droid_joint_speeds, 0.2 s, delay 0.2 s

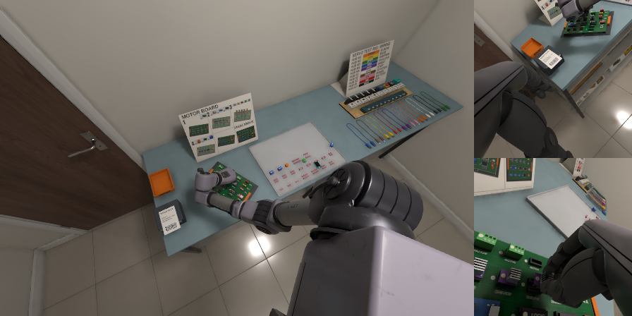R joints 13 -2 58 -39 -96 122, 391 -377 61, -9 -11 -99, -45 -88 13, 2, tips 15 36 124, 21 57 126, 5 49 125, -12 43 55, -28 40 51. L joints 4 47 139 74 -100 -6, 346 279 370, -23 8 -97, -55 81 20, 96, tips 15 12 123, 26 -105 124, 5 -106 125, -16 -106 122, -40 -102 103. Torso joints 660. Base. Head -64 60. Camera 189 -60 936, 22 -45 -87, -90 -44 0

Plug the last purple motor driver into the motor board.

[0.03, -0.01, -0.16, 0.00, 0.09, 0.08, 1.00, 0.000, 0.000, 0.000, 0.000, 0.000, 0.000, 0.000, 0.000, 0.000, 0.000, 0.000, 0.000, 0.000, 0.000, 0.000, 0.00, 0.01, 0.00, 0.01, 0.01, 0.00, 0.00, 0.000, 0.000, 0.000, 0.000, 0.000, 0.000, 0.000, 0.000, 0.000, 0.000, 0.000, 0.000, 0.000, 0.000, 0.000, 0.000, 0.000, 0.000, 0.00, 0.00, 0.00]
